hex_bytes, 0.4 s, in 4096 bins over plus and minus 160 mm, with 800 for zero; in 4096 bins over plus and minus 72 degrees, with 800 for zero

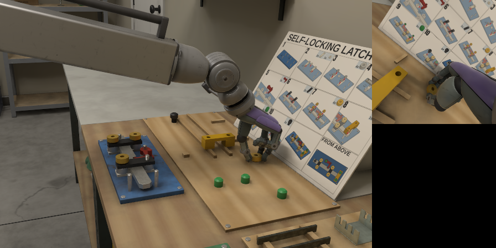R 169 362 775, 0 100 0, 94 0 35, 19, tips 15 30 121, 24 64 123, 6 64 122, -8 30 74, -17 31 66. Base. Camera 376, 1 35 94, 100 -3 0

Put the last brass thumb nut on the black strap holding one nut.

8067F5766800800800F4C8008008008008008008008008008037F27CC7FC7F17CE800800800
